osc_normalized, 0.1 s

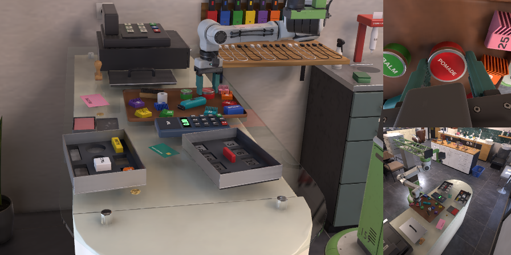R 527 -372 1031, 0 0 -100, -97 -24 0, 55. Base. Camera 951 1457 1660, -18 -90 -38, -98 19 3

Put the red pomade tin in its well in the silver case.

[0.009, 0.001, 0.063, 0.001, 0.003, 0.018, -0.05, 0.000, 0.000, 0.000]
